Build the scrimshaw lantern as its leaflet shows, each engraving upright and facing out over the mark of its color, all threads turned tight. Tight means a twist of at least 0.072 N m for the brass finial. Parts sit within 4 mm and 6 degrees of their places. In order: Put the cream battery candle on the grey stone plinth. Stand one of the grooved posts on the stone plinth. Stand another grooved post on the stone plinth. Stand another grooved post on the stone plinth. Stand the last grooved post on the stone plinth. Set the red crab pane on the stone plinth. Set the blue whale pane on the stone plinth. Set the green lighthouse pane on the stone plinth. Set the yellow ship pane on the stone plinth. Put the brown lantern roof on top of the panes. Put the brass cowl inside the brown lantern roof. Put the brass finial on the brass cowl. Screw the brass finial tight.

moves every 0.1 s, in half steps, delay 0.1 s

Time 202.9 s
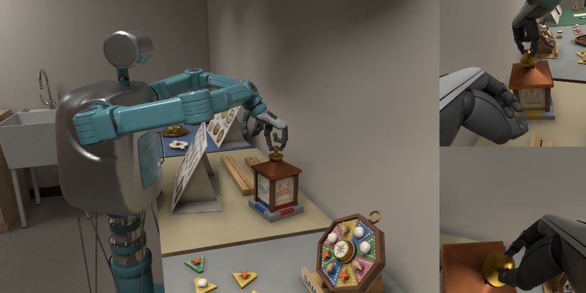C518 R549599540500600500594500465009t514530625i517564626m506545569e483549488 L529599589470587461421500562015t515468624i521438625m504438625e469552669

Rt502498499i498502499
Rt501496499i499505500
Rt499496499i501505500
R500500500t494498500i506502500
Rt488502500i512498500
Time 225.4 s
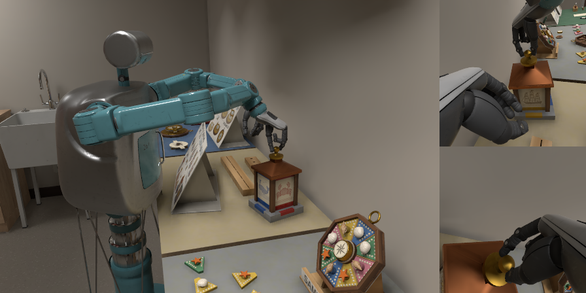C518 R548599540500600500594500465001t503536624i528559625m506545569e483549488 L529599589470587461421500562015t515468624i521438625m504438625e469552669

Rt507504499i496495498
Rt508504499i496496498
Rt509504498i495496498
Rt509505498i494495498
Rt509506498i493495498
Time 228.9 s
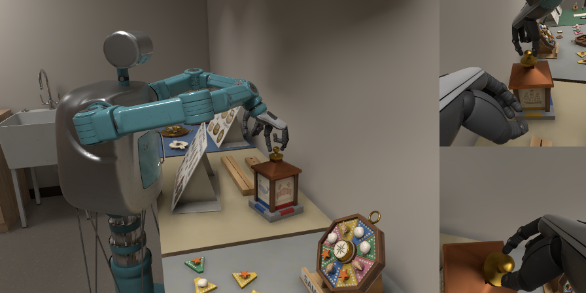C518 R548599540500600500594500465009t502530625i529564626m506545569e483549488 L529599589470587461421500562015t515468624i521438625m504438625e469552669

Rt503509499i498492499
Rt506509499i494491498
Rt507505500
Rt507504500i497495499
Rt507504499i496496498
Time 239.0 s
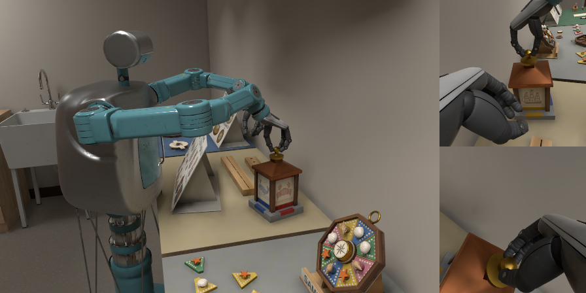C518 R549600540500600500599500514016t513531624i521560625m504563625e482554475 L529599589470587461421500562015t515468624i521438625m504438625e469552669

R500500500500526500500
R500500500500520500500t507522492i499488495
R500500500500514500500
R500500500500508500500t508521493i499489496
hold
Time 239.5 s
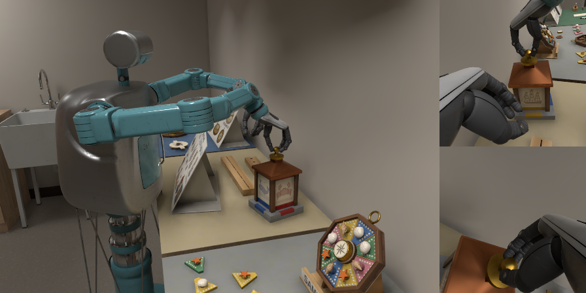C518 R549600540500600500600500496015t512531624i521559624m504563625e483553480 L529599589470587461421500562015t515468624i521438625m504438625e469552669

Rt509520493
hold
Rt507515495i499492497m500493497
Rt501505499i500497499m500498499
Rt499500500i500501500m500501500
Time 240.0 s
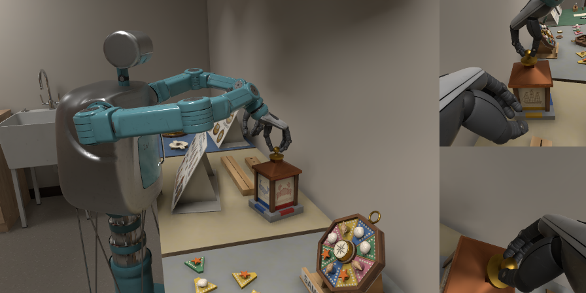C518 R549600540500600500600500496016t513530624i521560624m504563625e483553480 L529599589470587461421500562015t515468624i521438625m504438625e469552669

Rt499499500i500502500m500501500
Rt499499500i500502500m500502500
Rt500498500i500502500m500502500
Rt500494500i500506500m500506500
Rt502492500i500510500m500506500
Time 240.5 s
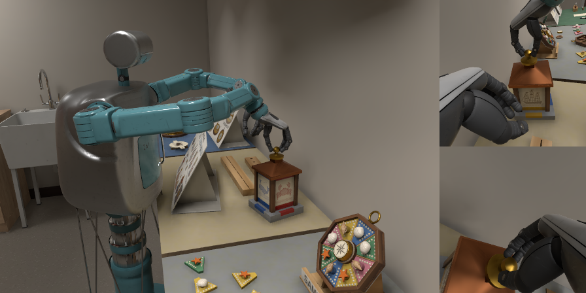C518 R549600540500600500600500495022t512528624i521563625m504566625e483553480 L529599589470587461421500562015t515468624i521438625m504438625e469552669

Rt502494500i500508501m500505500
Rt502497500
hold
hold
Rt501500500
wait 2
R500484500
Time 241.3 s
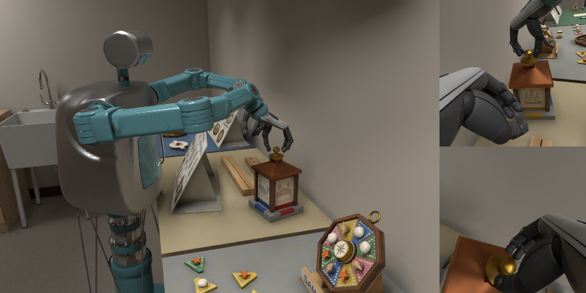C518 R549600540500600500600500495036t515521624i521572626m504572625e483553480 L529599589470587461421500562015t515468624i521438625m504438625e469552669

R498466498
R484450493508500500500
R465442486518500499500
R443438473528500499500
R424440464536500500500
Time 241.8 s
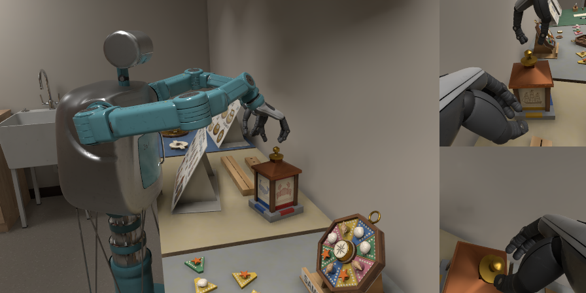C518 R542587537501599512600499495036t515521624i521572626m504572625e480548469 L529599589470587461421500562015t515468624i521438625m504438625e469552669

R416450462540500500500
R420460466538500500500
R439470473530500500500
R459480482522500503500
R478492493
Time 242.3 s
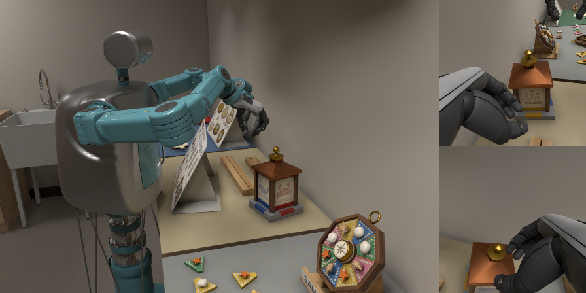C518 R525577531503592539600499495036t515521624i521572626m504572625e471550448 L529598589470587461421500562015t515468624i521438625m504438625e469552669

hold
R500500500
R500500500500500500500
R500500500
hold
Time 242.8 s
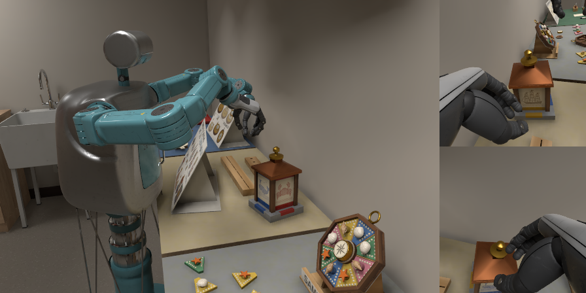C518 R523576530502591542600500495036t515521624i521572626m504572625e469551445 L529599589470587461421500562015t515468624i521438625m504438625e469552669

hold
hold
hold
hold
hold
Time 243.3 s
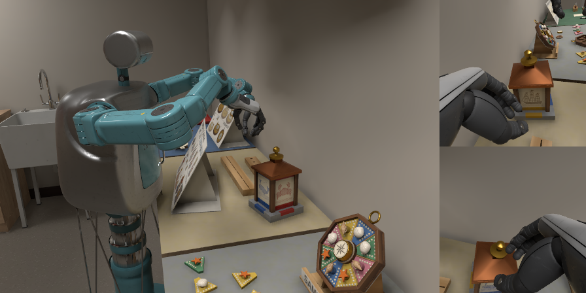C518 R523576530502591542600500495036t515521624i521572626m504572625e469551445 L529599589470587461421500562015t515468624i521438625m504438625e469552669

hold
hold
hold
hold
hold
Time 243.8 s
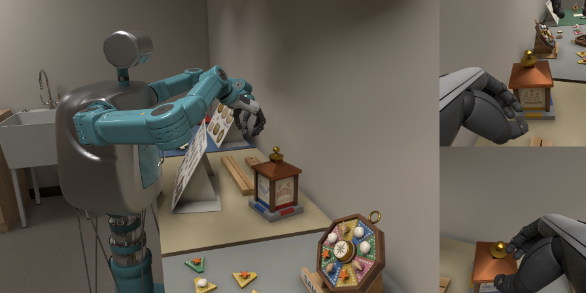C518 R523576530502591542600500495036t515521624i521572626m504572625e469551445 L529599589470587461421500562015t515468624i521438625m504438625e469552669

done
